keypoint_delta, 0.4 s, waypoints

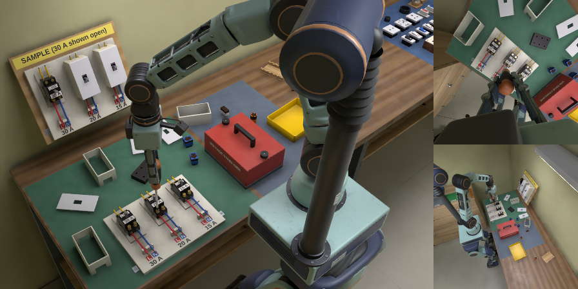R -153 902 795, 0 100 0, -4 0 100, 32. Base. Camera 1920, 0 71 70, 100 -1 0

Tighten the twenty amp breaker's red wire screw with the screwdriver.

R497503496482500539518500459
